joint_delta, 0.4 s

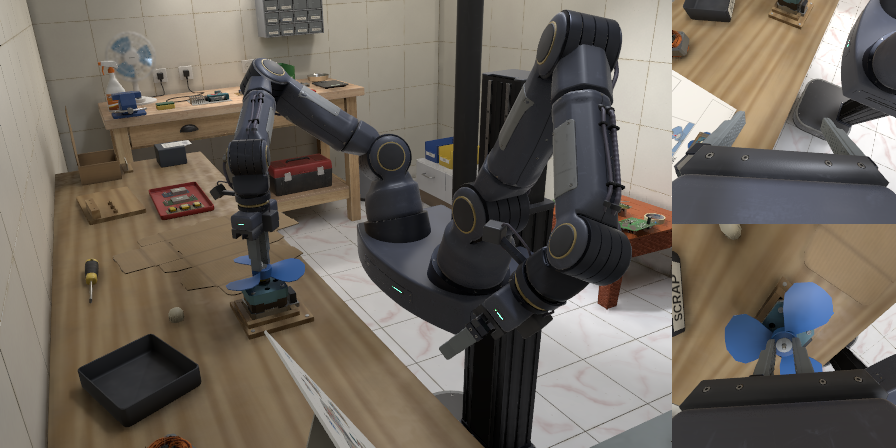R joints 11 48 51 101 -56 72 -69, 437 -53 127, 0 0 -100, -73 -69 0, 23. L joints 90 10 30 104 16 78 -137, 262 426 178, 22 -61 -76, -94 -34 0, 110. Torso joints 500. Base. Camera 706 988 640, -36 -85 -38, -91 41 -5

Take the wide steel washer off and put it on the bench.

R498488508492514514492495 L501499500500500501499500 B500500500
